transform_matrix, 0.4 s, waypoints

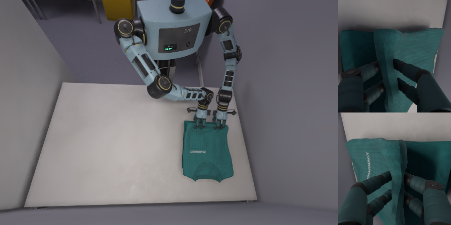R 453 76 107, 55 -21 -81, -76 26 -59, 3, tips 19 -8 129, 19 11 128, -19 13 129, -19 -7 129. L 494 197 106, 56 -16 -81, 77 -26 59, 3, tips 18 0 130, 19 -19 130, -19 -12 128, -19 5 126. Base. Camera 714 -290 1056, -39 21 -90, 31 95 9
right matrix: -0.339 -0.762 0.551 0.453 -0.940 0.263 -0.215 0.076 0.019 -0.591 -0.806 0.107; gripper: 0.003; thumb: 0.019 -0.008 0.129; index: 0.019 0.011 0.128; middle: -0.019 0.013 0.129; ring: -0.019 -0.007 0.129
left matrix: 0.307 0.766 0.564 0.494 0.951 -0.265 -0.158 0.197 0.028 0.586 -0.810 0.106; gripper: 0.003; thumb: 0.018 0.000 0.130; index: 0.019 -0.019 0.130; middle: -0.019 -0.012 0.128; ring: -0.019 0.005 0.126
base: 0.000 0.000 0.000

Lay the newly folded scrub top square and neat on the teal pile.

right matrix: -0.338 -0.762 0.553 0.435 -0.941 0.261 -0.215 0.083 0.020 -0.593 -0.805 0.093; gripper: 0.000; thumb: 0.019 0.014 0.115; index: 0.019 -0.021 0.107; middle: -0.019 -0.021 0.106; ring: -0.019 0.027 0.103
left matrix: 0.303 0.758 0.578 0.476 0.952 -0.261 -0.158 0.205 0.031 0.598 -0.801 0.092; gripper: 0.000; thumb: 0.019 -0.024 0.112; index: 0.019 0.020 0.107; middle: -0.019 0.019 0.108; ring: -0.019 -0.022 0.108
